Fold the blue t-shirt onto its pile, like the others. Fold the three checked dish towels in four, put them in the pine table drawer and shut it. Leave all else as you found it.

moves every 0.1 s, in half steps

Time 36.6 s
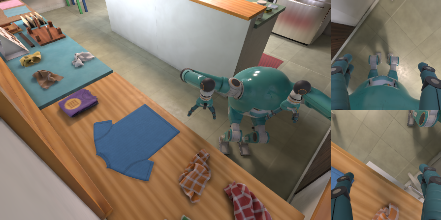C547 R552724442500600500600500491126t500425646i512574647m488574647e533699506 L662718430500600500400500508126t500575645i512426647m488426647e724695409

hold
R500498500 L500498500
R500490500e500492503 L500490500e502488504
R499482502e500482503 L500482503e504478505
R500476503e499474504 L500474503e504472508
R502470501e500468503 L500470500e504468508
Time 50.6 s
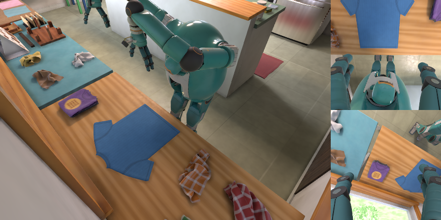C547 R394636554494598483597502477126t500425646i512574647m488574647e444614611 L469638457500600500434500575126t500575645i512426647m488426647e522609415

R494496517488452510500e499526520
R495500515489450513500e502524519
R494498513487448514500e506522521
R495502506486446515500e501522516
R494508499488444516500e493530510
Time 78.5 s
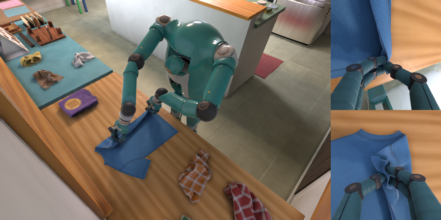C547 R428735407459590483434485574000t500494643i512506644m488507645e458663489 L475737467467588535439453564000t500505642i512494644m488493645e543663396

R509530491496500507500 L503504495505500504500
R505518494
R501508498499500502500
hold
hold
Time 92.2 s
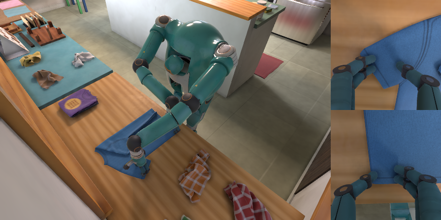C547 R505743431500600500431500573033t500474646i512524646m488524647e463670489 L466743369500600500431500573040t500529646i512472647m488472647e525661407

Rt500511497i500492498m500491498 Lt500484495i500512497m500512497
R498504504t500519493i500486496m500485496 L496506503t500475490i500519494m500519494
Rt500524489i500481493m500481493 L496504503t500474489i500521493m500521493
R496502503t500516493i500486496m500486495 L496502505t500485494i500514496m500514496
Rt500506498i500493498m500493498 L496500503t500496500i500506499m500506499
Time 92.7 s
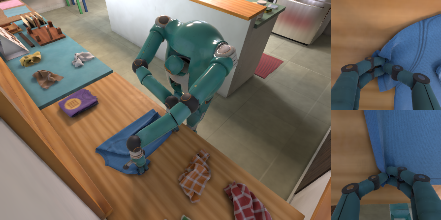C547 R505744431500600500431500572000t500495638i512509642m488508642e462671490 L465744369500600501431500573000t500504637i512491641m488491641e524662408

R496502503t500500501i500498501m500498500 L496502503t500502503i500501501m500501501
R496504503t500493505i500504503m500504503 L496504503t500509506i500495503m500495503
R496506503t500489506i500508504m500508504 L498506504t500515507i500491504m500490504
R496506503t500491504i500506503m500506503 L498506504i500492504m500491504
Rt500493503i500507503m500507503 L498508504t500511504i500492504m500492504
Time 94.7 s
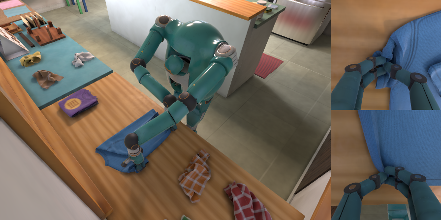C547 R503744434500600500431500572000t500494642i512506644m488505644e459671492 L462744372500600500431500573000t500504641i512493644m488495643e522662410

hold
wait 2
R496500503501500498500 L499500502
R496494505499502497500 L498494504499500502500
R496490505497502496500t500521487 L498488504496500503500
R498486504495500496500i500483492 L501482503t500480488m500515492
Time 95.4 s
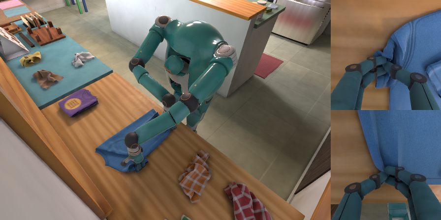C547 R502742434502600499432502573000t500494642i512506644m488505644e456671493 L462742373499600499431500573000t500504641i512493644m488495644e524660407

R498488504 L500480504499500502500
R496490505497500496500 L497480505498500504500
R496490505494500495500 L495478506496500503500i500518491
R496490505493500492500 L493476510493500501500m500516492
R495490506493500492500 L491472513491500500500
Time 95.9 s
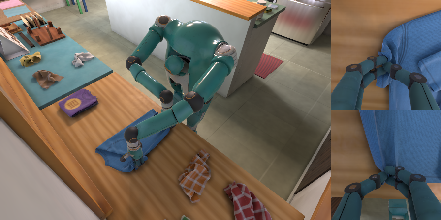C547 R501739435506600494432508573000t500494642i512506644m488505644e452670496 L461736374497600495431502573000t500504641i512493644m488495644e528655403

R495492506493500492500 L488470514491500500500
R495494506493500492500 L488472516494500499500
R495496506493500492500 L484476519494500499500
R495496506493500492500 L481480520491500500500
R495494506493500492500 L479480525490500502500t500480488
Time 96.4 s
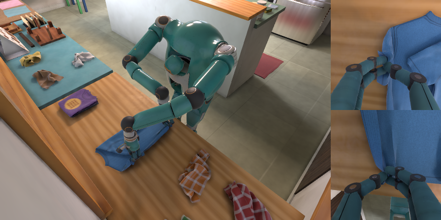C547 R500737437513598487433518572000t500494642i512506644m488505644e445671501 L457729378497599487431508572000t500504642i512493644m488495644e527649403

R493494505493500492500 L478482527490500502500
R494498508493500492500 L474484530491500500500
R494500508492500494500 L473488532491500500500
R492498507492500494500 L473492532490500502500i500519491
R492500507493500492500 L474500530490500502500
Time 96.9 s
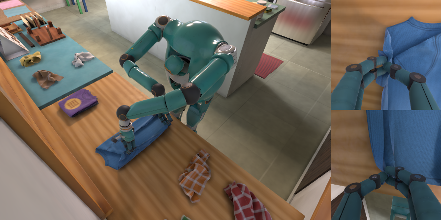C547 R498736438520596480434528570000t500494642i512506644m488505644e440673508 L450724386496597478431513571000t500504642i512493645m488495644e523645406

R491502509493500492500 L473508532490500502500t500480487
R493502510493500492500 L473514532490500502500m500517491
R491502509493500492500 L473516532490500502500
R494502508493500492500 L474520530490500502500
R494502508492500494500 L478520527490500502500
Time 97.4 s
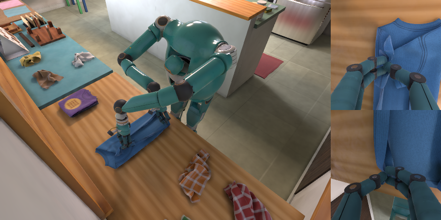C547 R496736441526593474436537568000t500494642i512506644m488505644e436676515 L443727394495595470431518570000t500504642i512494645m488495644e516647413

R494502508492500494500 L482520522493500501500
R492504507494500495500 L484518519493500501500t500479487
R494504508496500494500 L484520519493500501500
R495504506495500496500 L485520517
R495504506494500495500 L488520514496500500500i500519490
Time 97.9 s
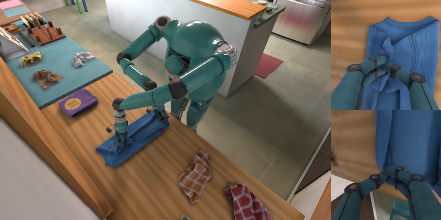C547 R495737443531589468439545565000t500494642i512506644m488505644e433679521 L438733399494593463431523568000t500503642i512494645m488495644e510651419

R495506506495500496500 L488522514495502502500
R496504505495500496500 L489522513493502501500
R496504505495500496500 L494520508495500502500
L497512505
hold
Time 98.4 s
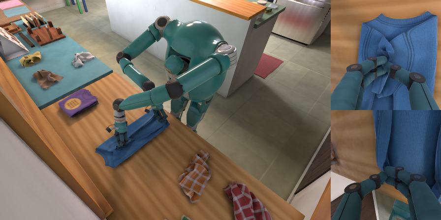C547 R493738444534587465440549563000t500494642i512506644m488505644e432681526 L436738402493591459431525568000t500503642i512494645m488495644e508655424

hold
L500502500498500499500
hold
hold
hold
R501500503 L496498505
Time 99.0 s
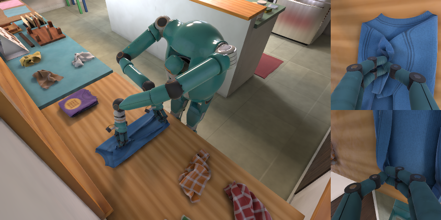C547 R493738444534587465440549563000t500494642i512506644m488505644e432680526 L436738402493591458431526567000t500503642i512494645m488495644e508655424

R501500503501500503500 L489498508499500502500
R499500502 L488498510
R500498500503500504500t500520488i500485492m500485492 L493498505498500504500
R500498500505502504500t500517491i500487494m500487494 L497498501503500504500t500486492i500514493m500512494
R502498501506502505500t500516492i500488495m500488495 L501498498505500504500t500500499i500502499m500501500
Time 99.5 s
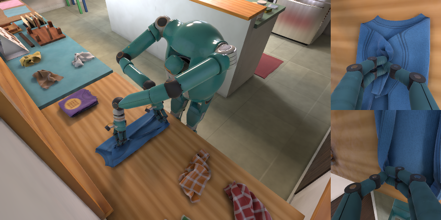C547 R493738444532589466439546565000t500494642i512506644m488505644e432679524 L434738404491590458430524567000t500503642i512494645m488495644e507655425

R501500503508500506500t500511495i500492497m500492497 L502498496506502505500t500509503i500494501m500493502
R500500500508500506500t500500499i500501500m500501500 L502498496506502505500t500512504i500492502m500491503
R500500500506500505500t500492502i500506502m500507502 L505498494507500504500t500514504i500490502m500489502
R500500500505500507500t500490503i500508502m500509502 L505498494507502504500t500507502i500494501m500493501
R500498500507500508500t500490503i500508502m500509502 L504496493506502505500t500505500i500495500m500495500
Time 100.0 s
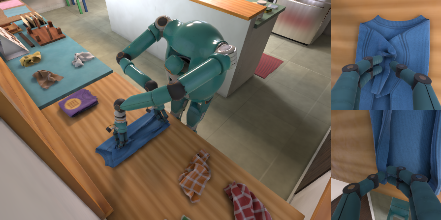C547 R493738445526592472437539567006t500488644i512511646m488511646e433677520 L434737403487592464430517569016t500518646i512484647m488484647e510653420

R500498500508500506500i500506501 L504498493506502505500m500497500
R500500500506498505500t500497500 L504498491506502505500t500504500i500496500m500496500
R500500500505498507500t500497500i500504500m500503500 L505500494507502504500t500503500i500496500
R500500500507500508500 L504500493507500504500t500504500i500496500m500496500
R500502500509500509500t500497500i500503500m500503500 L502502496506500505500i500497500
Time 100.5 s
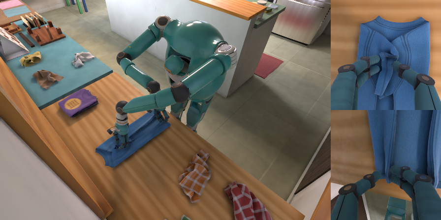C547 R493738445520595478434530569020t500481646i512518647m488518647e435675515 L435736401482594470430510571026t500522646i512479647m488479647e514653415

R502504501510500507500m500503500 L501502494505500504500t500503500i500496500m500496500
R500502500509500509500t500497500i500503500m500504500 L502502492503502504500t500503500
R502504501509500509500 L502502492503502504500t500504500i500496500m500496500
R501504503509500509500t500497500i500503500m500503500 L502502492505500504500i500497500
R499504502507500508500 L502502492505500503500t500504500i500496500m500496500
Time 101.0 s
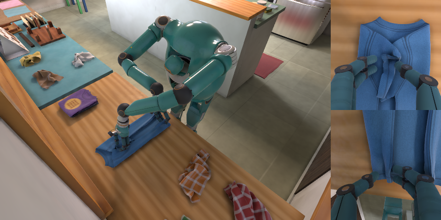C547 R493739445513598486433520571027t500478646i512521647m488522647e438672509 L435737399478594473431505572035t500527646i512475647m488475647e517653413

R502504501507500508500t500497500i500503500m500503500 L501502494505502503500
R501506503510500507500 L499502497505502504500t500504500i500496500m500496500
R499504502510500507500t500499500i500500499m500500499 L501502498t500501500i500499500m500499500
R499502502505500507500t500501500i500499500m500499500 L500502500501500503500t500499500
R498502504505500504500 L497502505t500499500
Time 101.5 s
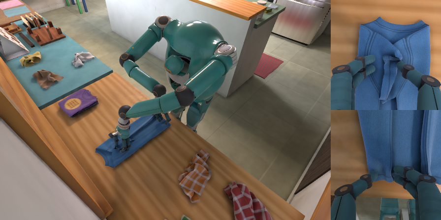C547 R493740446506600493432509573032t500475646i512523646m488524646e441671505 L436738398475594476431500573043t500530646i512471647m488471647e519654411

R496504507504500502500t500507498i500495499m500495499 L494504513499500502500t500493498i500506499m500506499
R494504508503500504500t500503500i500497500m500497500 L492504516t500496500i500504500m500504500
R493502510503500504500t500508497i500494498m500494498 L490502520499500502500t500493499i500505499m500505499
R493502510505500504500t500501500i500498500m500498500 L489500522t500486496i500511497m500511497
R493502510t500506499i500495499m500495499 L488502525497500501500t500497499i500503499m500503499
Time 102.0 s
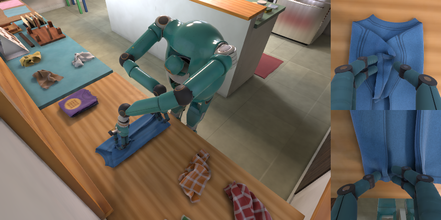C547 R491740448503600496432505573020t500482644i512519646m488519646e441670505 L434738402474593476431500573030t500524645i512476646m488476646e517654413

R494502508503500504500t500500502i500499501m500499501 L488502525497500501500t500491497i500508498m500508498
R491502509503500504500t500503500i500497500m500497500 L489502523499500502500t500503502i500498501m500498501
R492500507504500502500t500513495i500489497m500489497 L489502522499500502500t500495500i500504500m500504500
R492500507504500502500t500523489i500482493m500482493 L492500521499500502500t500504503i500499502m500499502
R493500505t500516493i500486495m500487495 L493498519501500503500t500497499i500503500m500503500
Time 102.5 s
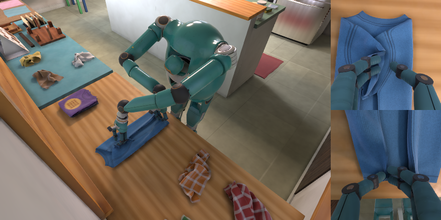C547 R489741450500600500431500573000t500495640i512507643m488508643e441670505 L430739409473593474431500573017t500516644i512482645m488482646e514654416

R493500505t500503500i500496500m500496500 L493500519502502505500t500502501i500500501m500501501
R492500507t500496503i500502502m500500502 L493502519t500496499i500503499m500503499
R494500508t500495504i500503502m500502502 L494502517501500503500t500487496i500509497m500509497
R495500506t500492504i500506502m500505502 L493500519503500504500t500499501i500503501m500503501
R495500506t500490504i500507502m500506502 L493498519502502505500t500498500i500503500m500503500
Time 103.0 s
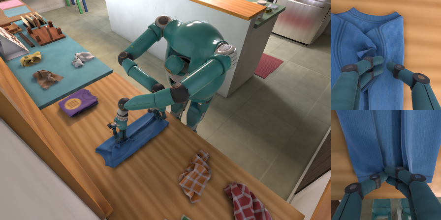C547 R487741452500600500431500573000t500494643i512507644m488508645e439669507 L428739414469592476432496573004t500509643i512488645m488488645e513655417

R495498506t500493503i500505502 L496500518t500504503i500498502m500499502
R495498506 L496500518501500503500t500498500i500501500m500502500
R493500505 L494500517503500504500t500490496i500508497m500508497
L495500511t500499500i500501500m500501500
R499500502 Lt500504502i500499501m500498501
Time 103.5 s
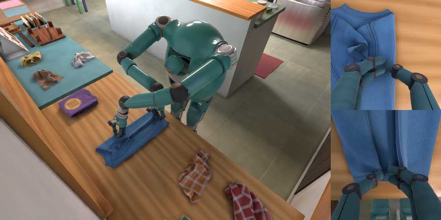C547 R486741454500600500432500573008t500487646i512512646m488512646e438669509 L427739418466591477432493573000t500506642i512491644m488492645e513655417

Lt500507503
hold
R500498500t500498500i500502500m500502500 L502496501t500504501i500497501m500497501
R497484501 L512474503501500498500
R495470502t500497500i500504500m500504500 L522448504504500495500t500504500i500496500m500496500
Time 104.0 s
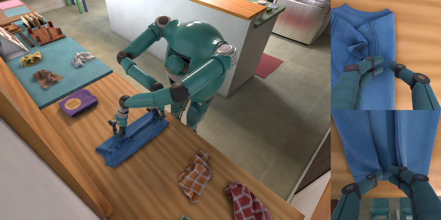C547 R486739454500600500431500573011t500485646i512513646m488513646e437669509 L428737419467592478432493573010t500515646i512487647m488487647e514653416

R492464503 L530438503505500494500i500497500
R490466506t500496500i500504500m500504500 L533446505506500492500t500503500i500497500m500496500
R488466507 L534454503506500492500t500503500i500497500
R487466509t500497500i500503500m500503500 L538460501506502492500t500503500i500497500m500497500
R484470510 L542470501506500492500
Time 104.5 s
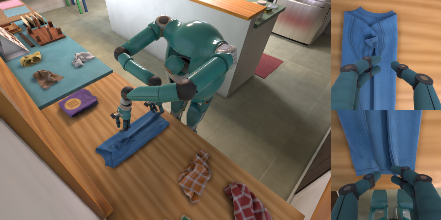C547 R483729455500600500432500573020t500481646i512518646m488518646e434663511 L437722420472594483432494573019t500519646i512482646m488482647e520642408

R481470511t500498500i500503500m500503500 L543474499506500492500t500502500i500497500m500497500
R476470513t500498500i500502500 L547476494505500489500t500502500e526472479
R472472515t500497500i500503500m500503500 L551478492505500489500t500503500i500497500m500497500e528472478
R469472518i500502500 L555480492505500489500t500502500
R466472519t500497500i500502500m500502500 L559482489505500489500t500502500i500498500m500498500
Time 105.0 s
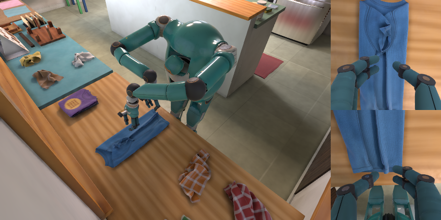C547 R477722459500600500432500573026t500478646i512521646m488521646e428658516 L449716419479597487432495573026t500522646i512479647m488479647e528636402

R463474522 L563484486505500489500i500498500m500498500
R461474525t500498500i500502500m500502500 L568486484505498489500t500502500i500497500m500497500
R455474527i500502500 L570488481504498491500t500502500i500498500m500498500
R453476528t500498500i500503500m500503500 L572490480505500489500t500503500i500498500m500498500
R450478529 L578494478505500489500
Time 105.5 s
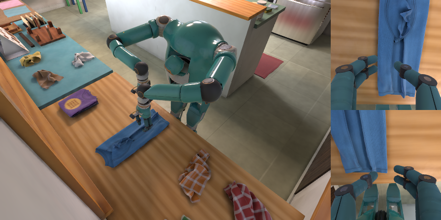C547 R465714466500600500432501573032t500475646i512524647m488524646e422653527 L469712414489599492431498573032t500525646i512476647m488476647e542631395

R452480530 L572496480504500491500i500499500m500499500
R469488518 L546498487
R490496506 L516500495502500496500
hold
hold
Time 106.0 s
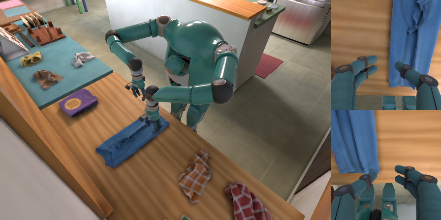C547 R458712470500600500432500573035t500474646i512526647m488526646e419650534 L480712411493600494431500573034t500527646i512475647m488475647e550630392

R500500500
hold
L489504495497500501500t500497499i500502499m500502499
L468514484496500505500t500493498i500505499m500505499
L452520479495500506500t500496499i500503499m500503499
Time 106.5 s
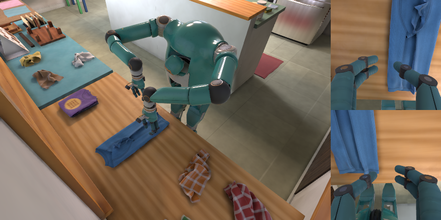C547 R458712470500600500432500573035t500474646i512526647m488526646e419650534 L475713409491599492431500573028t500522644i512478646m488478646e548631393

L449522477495500506500t500488496i500510497m500510497e465512512
L450522475495500506500t500501501i500500501m500500501
L452520476492500507500t500493498i500506499m500506499
L452522476492500507500t500502503i500499502m500499502
L450520475495500506500t500496499i500503499m500504499
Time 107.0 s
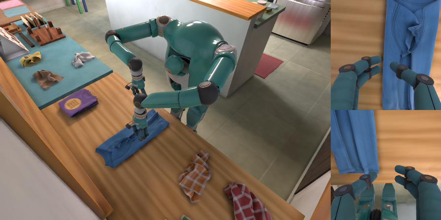C547 R458712470500600500432500573035t500474646i512526647m488526646e419650534 L462719402486598486431500573017t500517644i512482646m488482646e539636396

L450520475495500506500t500489496i500509497m500509497
L449520477494500508500t500499500i500501500m500501500
L449520477492500507500t500494498i500505499m500505499
L449520477492500507500t500505503i500497502m500497502
L450522475494502508500t500495499i500504499m500504499
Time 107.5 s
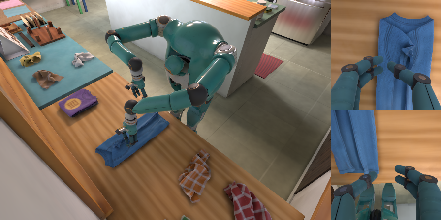C547 R458712470500600500432500573035t500474646i512526647m488526646e419650534 L447725396480596481431500573008t500512643i512487645m488487645e529643401

L452522476494500508500t500503503i500499502m500499502
L462516481t500496499i500503499m500504499
L481506493496500503500t500486494i500511496m500512496
Lt500498500i500501500m500501500
Lt500507503i500496502m500495502
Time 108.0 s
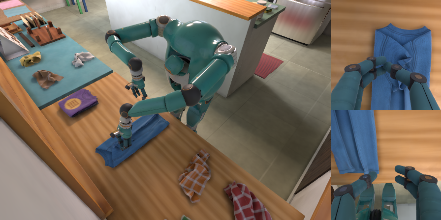C547 R458711470500600500432500573035t500474646i512526647m488526646e419650534 L441728393478595478431500573000t500505642i512492644m488493644e524647405

Li500494503m500493503
L499510497
L497528496
L496540498
L498540499
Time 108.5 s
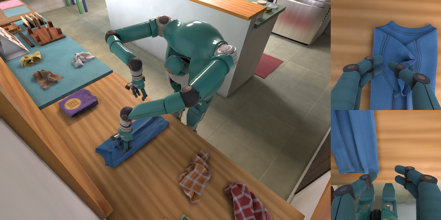C547 R458712470500600500432500573035t500474646i512526647m488526646e419650534 L441733392478595478431500572009t500514645i512487646m488487646e523650406

L498532499
L498524499
L496516503
L496510505
L493506510
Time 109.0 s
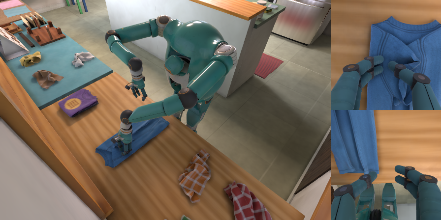C547 R458712470500600500432500573035t500474646i512526647m488526646e419650534 L440739393478595478431500573009t500514645i512487646m488487647e522654408

L488504514
L485504517499500502500
L483502521
L482502522
L482500522
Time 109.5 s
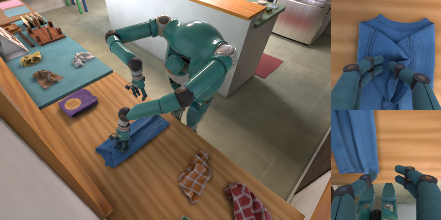C547 R458712470500600500432500573035t500474646i512526647m488526646e419650534 L436740398477595478431500573009t500514645i512487646m488487647e518656412

L484500519499500502500
L484500519498502504500
L483500521498502504500
L480500523500500504500
L480500523
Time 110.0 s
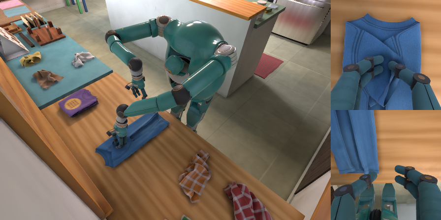C547 R458712470500600500432500573035t500474646i512526647m488526646e419650534 L431740404474594477431498573009t500514645i512487646m488487647e515656415

L480500523498500504500
L481500526
L481500524498500504500
L481500524
L482500522500500504500
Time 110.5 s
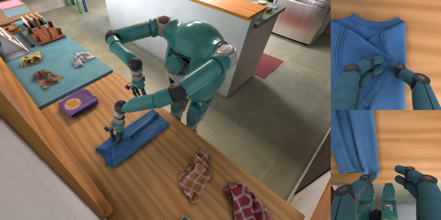C547 R458712470500600500432500573035t500474646i512526647m488526646e419650534 L425740410471593476432498573009t500514645i512487646m488487647e511657420

L482500522
L486500520
L488500521498502504500
L491500518
L494500513500500504500
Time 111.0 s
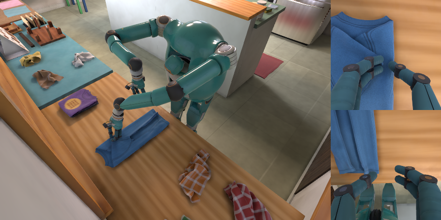C547 R458712470500600500432500573035t500474646i512526647m488526646e419650534 L422740415469592476432496573009t500514645i512487646m488487647e509658423

L497500510500500504500
L504494506
L510484503503500499500
L517472502504500495500
L524460501505500494500
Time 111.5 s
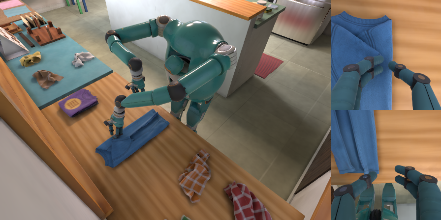C547 R458712470500600500432500573035t500474646i512526647m488526646e419650534 L424735417469592478432495573009t500514645i512487646m488487647e510655420

L532454498504500495500
L535454497504500495500
L536456495504500493500t500503500i500497500m500497500
L538460492504500493500
L543462485504500493500t500505500i500495500m500495500
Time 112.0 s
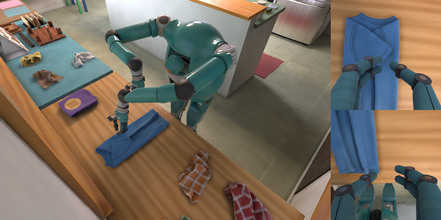C547 R458712470500600500432500573035t500474646i512526647m488526646e419650534 L434723415473594481432496573014t500516645i512485646m488485647e517645411

L548466479502500492500m500497500e533462469
L553466475502500492500t500505500i500495500m500495500
L556466472502498492500m500497500
L561466467501498494500t500505500i500495500m500495500
L565468463501500494500
